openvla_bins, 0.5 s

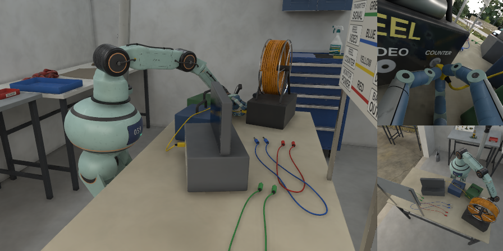R 280 -78 1518, 40 44 -81, -92 24 -32, 6, tips 0 -6 143, 11 6 146, -12 7 145. Base. Camera 493, 0 -94 -34

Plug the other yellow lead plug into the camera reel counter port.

131 129 127 127 128 129 31 128 139 121 115 120 114 142 120 113 128 128 128
